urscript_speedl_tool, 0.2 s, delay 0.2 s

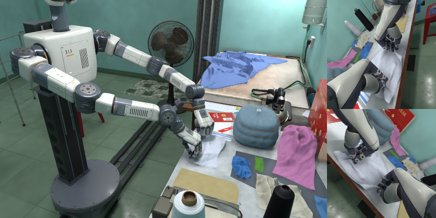R 121 692 875, 1 100 -1, 99 -1 -12, 0, tips 16 42 122, 20 57 125, 4 54 124, -12 50 122, -28 53 109. L 178 691 991, 0 100 0, -40 0 92, 0, tips 15 -43 123, 25 -46 124, 4 -49 125, -13 -47 122, -27 -49 109. Base. Camera 1484, 0 47 88, 100 0 0

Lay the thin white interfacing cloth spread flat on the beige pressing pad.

speedl(in_tool([-0.034, 0.010, -0.150, -0.27, -0.13, 0.00]), a=5) # right
rq_move(255) # right
set_thumb([0.000, 0.000, 0.000]) # right
set_index([0.000, 0.000, 0.000]) # right
set_middle([0.000, 0.000, 0.000]) # right
set_ring([0.000, 0.000, 0.000]) # right
set_little([0.000, 0.000, 0.000]) # right
speedl(in_tool([0.005, -0.035, -0.153, 0.23, -0.19, 0.04]), a=5) # left
rq_move(254) # left
set_thumb([0.000, 0.000, 0.000]) # left
set_index([0.000, 0.000, 0.000]) # left
set_middle([0.002, 0.005, 0.002]) # left
set_ring([0.000, 0.000, 0.000]) # left
set_little([0.000, 0.000, 0.000]) # left
set_base([0.000, 0.000, 0.00])
